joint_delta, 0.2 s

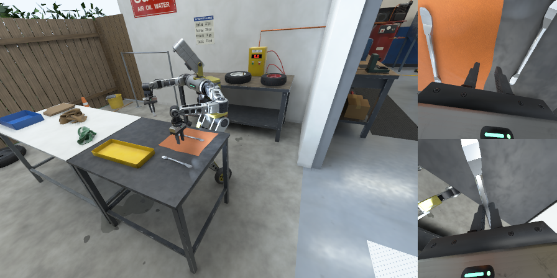R joints 84 32 -75 95 -94 102 -21, 461 -127 122, 0 0 -100, 99 -12 0, 12. L joints 84 72 -82 93 89 -92 -39, 436 413 85, 0 -1 -100, 87 50 0, 34. Torso joints 340. Base. Camera 734 1357 701, -40 -74 -54, -85 51 -7

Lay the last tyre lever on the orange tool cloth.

R523446463523520476592488 L507449499353488501399500 T502 B500500500
